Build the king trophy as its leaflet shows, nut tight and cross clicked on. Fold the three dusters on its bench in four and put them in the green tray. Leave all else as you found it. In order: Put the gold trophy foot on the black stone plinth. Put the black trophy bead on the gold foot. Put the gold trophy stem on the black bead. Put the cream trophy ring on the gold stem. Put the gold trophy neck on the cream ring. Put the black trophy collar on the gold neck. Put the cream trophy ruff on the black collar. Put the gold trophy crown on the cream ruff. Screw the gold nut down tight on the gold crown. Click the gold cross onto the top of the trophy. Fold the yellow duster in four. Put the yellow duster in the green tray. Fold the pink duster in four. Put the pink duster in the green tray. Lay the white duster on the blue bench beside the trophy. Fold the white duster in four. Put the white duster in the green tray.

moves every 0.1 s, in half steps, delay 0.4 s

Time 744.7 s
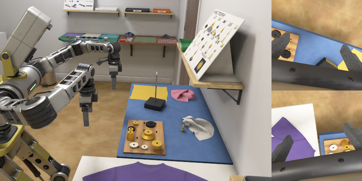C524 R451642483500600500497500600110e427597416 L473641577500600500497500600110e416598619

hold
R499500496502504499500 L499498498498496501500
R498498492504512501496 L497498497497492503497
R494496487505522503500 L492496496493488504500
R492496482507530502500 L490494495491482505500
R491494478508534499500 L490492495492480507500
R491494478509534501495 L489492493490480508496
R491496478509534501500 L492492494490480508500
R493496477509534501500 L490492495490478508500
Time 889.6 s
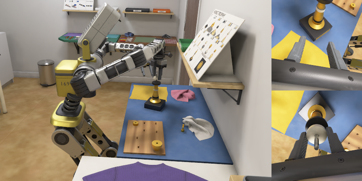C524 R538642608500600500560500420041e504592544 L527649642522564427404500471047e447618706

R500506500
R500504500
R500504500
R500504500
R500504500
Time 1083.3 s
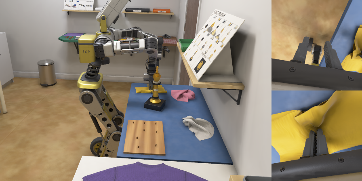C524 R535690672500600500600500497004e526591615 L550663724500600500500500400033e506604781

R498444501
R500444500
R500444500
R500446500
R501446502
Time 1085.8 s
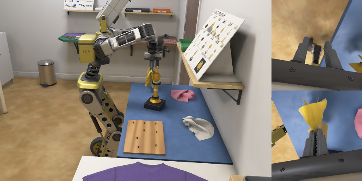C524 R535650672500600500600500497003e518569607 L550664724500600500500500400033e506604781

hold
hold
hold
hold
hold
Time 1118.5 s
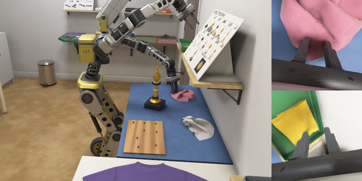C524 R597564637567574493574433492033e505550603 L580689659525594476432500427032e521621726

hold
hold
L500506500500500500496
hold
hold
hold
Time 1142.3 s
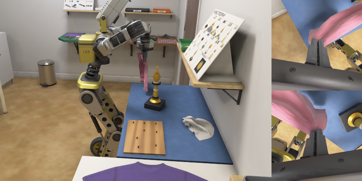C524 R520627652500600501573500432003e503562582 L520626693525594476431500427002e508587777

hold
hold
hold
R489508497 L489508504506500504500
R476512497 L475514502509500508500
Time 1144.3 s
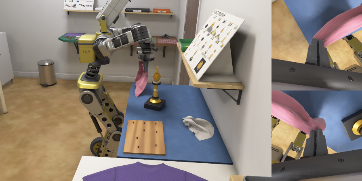C524 R526647653500600500573500432003e510570586 L527647692510599490431500427002e514595769

R546536500 L546536504
R547536502 L545536502
R546536500 L545538502
R544538500 L544538505e505510490
R542540501 L543538503
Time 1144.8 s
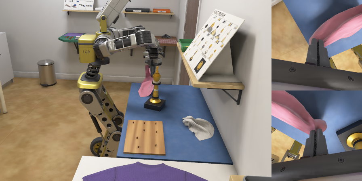C524 R537655653500600500573500432003e515576589 L538654693510599490431500427002e515600768

R542540501e516522522 L543538503
R542540499 L541540503
R538536500 L537538505
R534532500 L533534504
R527526500 L526524502
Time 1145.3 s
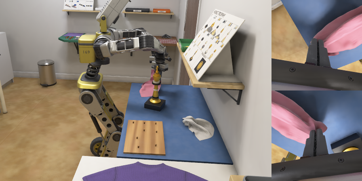C524 R549664654500600500573500432002e519583594 L550664693510599490431500427002e517604765

R518520498 L518518503
R510512499 L509512503
hold
hold
hold
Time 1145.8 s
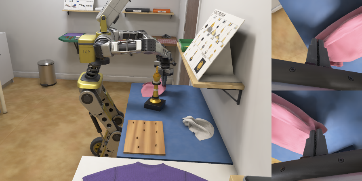C524 R557672654500600500573500432003e522588598 L558672693510599490431500427002e518607762

hold
R487488498 L490488501501500502500
R474474498 L475476500
R463460497 L462462500
R455454498 L456454500
R457446497 L458446499
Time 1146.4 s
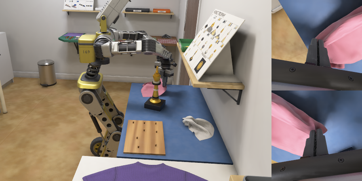C524 R556672654500600500573500432003e521588597 L557671693510599490431500427002e518607762

R461442498 L461442498
R468438498 L468436500
R472436499e480460490 L473434500
R477432499 L477434501
R480432498 L479434500
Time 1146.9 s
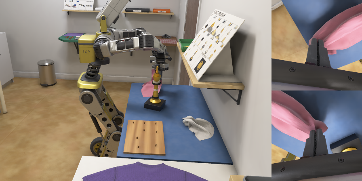C524 R545657654501600500573500432003e517579592 L545656693510599490431500427002e516601766

R485432499 L483432499
R487434500 L487432500
R489438499 L490438501
R491446499 L492448501
R496458499 L496458499
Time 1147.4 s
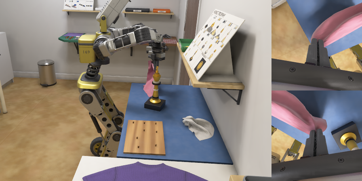C524 R540640653501600500573500432003e512570588 L540639693510599490431500427002e515592767

R497470499 L496470501
R497486499 L498484501
R497496499
hold
hold
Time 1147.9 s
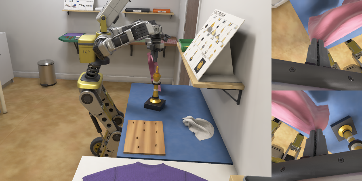C524 R538627653500600500573500432002e508565588 L538626693510599490431500427002e514586767

hold
hold
hold
hold
hold
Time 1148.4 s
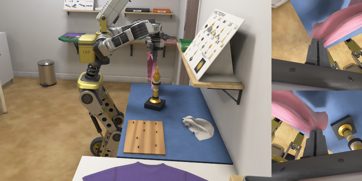C524 R537626653500600500573500432002e508565588 L538626693510599490431500427002e514586766

hold
hold
hold
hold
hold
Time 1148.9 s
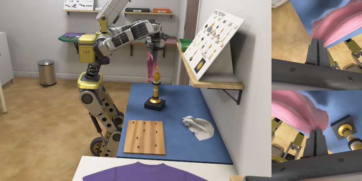C524 R537626653500600500573500432002e508565588 L538626693510599490431500427002e514586766

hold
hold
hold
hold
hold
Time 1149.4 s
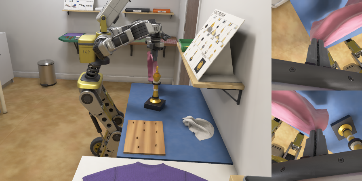C524 R537626653500600500573500432002e508565588 L538626693510599490431500427002e514586766

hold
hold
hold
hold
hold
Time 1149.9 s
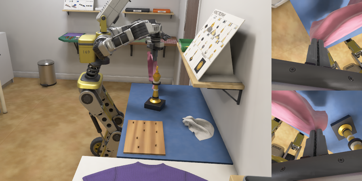C524 R537626653500600500573500432003e508565588 L538626693510599490431500427002e514586766

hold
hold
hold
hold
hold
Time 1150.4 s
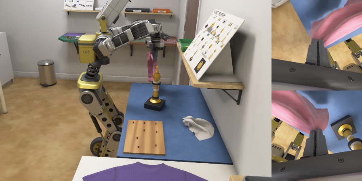C524 R537626653500600500573500432003e508565588 L538626693510599490431500427002e514586766

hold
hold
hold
R516504499500500494500 L515502501502500493500
R535508499500500487500e501496504 L532506500502498487500
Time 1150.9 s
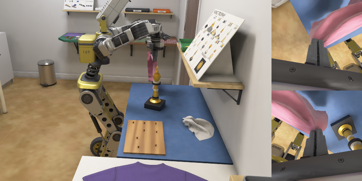C524 R537626653500600500573500432003e508565588 L538626693510599490431500427002e514586766

R550512498500500481500 L548510499503498482500
R561512499500500473500 L561512499503500478500
R566514497501500470500 L567514499505500475500
R566516497501500472500 L565516500505500475500e504500492
R558526498500500475500 L557524500503500476500
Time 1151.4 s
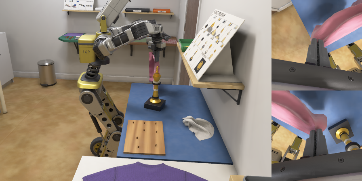C524 R544627653509600500573494432002e509564588 L544627693518598492432506427002e515586766

R544536498501500479500 L544534500504500480500
R516546499500500487500 L516546499
R489552497 L489552499
R466548498499500504500e503508497 L466548500499500503500
R453540498501500508500e499504496 L454542500500500506500
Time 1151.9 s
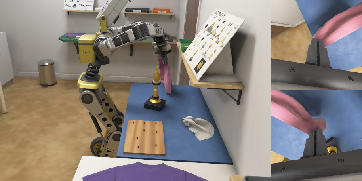C524 R559634653532595501570478432002e511567589 L560633692538592495435523427002e516588763

R449536498499502509500 L449538500501500508500
R449536498499500509500 L449538500501500510500
R449538498499500509500 L449538500499498511500
R451540497499500509500 L451540499499498509500
R453542496499500509500 L453542498501500508500
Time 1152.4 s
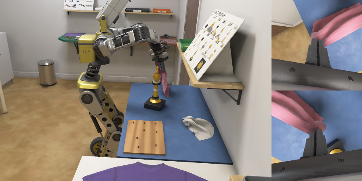C524 R551646653529596501570479431002e511570588 L551645692535593495434521427002e516593765

R453542498499500511500 L453542498501502510500
R455542498501500510500 L453542498501500510500
R455542498501500508500 L454544500501500510500e499518503
R455542498499500509500 L456544500499500509500e499516498
R453542498499500511500e511514509 L456542500499500509500e500522500
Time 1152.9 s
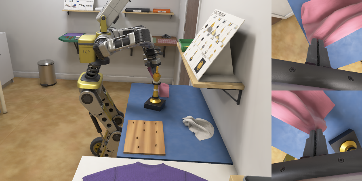C524 R536658652520598501572486432002e513574587 L536657691526596495433514427002e516599766

R453544498499500511500 L456542500501500510500e500526500
R455544498499500509500 L456544500501500510500e501524496
R457544497499500509500 L456546500501500508500e499528498
R457542497501500508500 L456544500501500508500
R455544498501500508500 L455544498499500511500
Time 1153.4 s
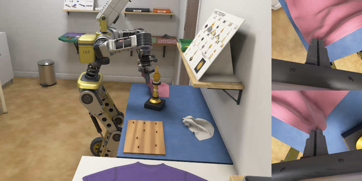C524 R525669652512599501572492432003e516579589 L525668691519598494432509427002e516605766

R457544497499500509500 L457544497499500509500
R460538498499500509500 L460538500500500506500
R464532499500500506500 L465532501500500506500
R472526499499500504500 L473526500
R480518498e503526501 L481520500501502504500
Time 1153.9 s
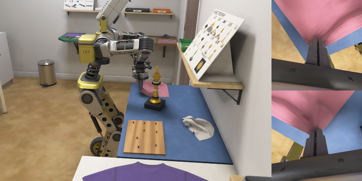C524 R513681651504600500573497432003e519587591 L513681690510599494432502427002e516613765

R491510499 L489510499
R497504499501500502500
hold
hold
R500498500500500500514 L501500502500500500515
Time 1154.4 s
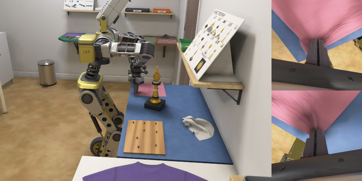C524 R506687651501600500573500431003e520594592 L507687690506600494431500427002e515618763

hold
hold
hold
R500500500500500500517 L502498499500500500517
R500496500 L502496499
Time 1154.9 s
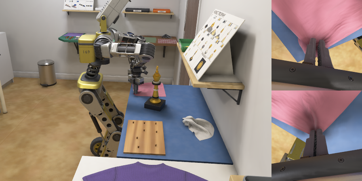C524 R506687651500600500573500431017e520594591 L507687691506600494431500427017e515618764

R502492499 L500490500
R502482499 L502478499
R500470500 L508464499500498500500
R498458501 L516450499500496500500
R499450503500504500500 L527444500501492502500
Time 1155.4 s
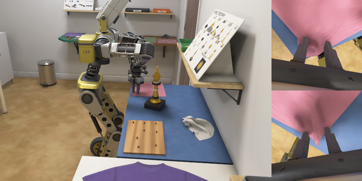C524 R506686651500600500573500431034e520593591 L507685691506600494431500427034e515618764

R501456504500512500500 L544456498501484504500e506464500
R502468508500520500500 L561474499501476504500
R503482510500526500500 L570490496503472503500
R503494510498526501500e505494509 L573500497504470505500
R503500510500526500500e505496515 L572504495502468506500
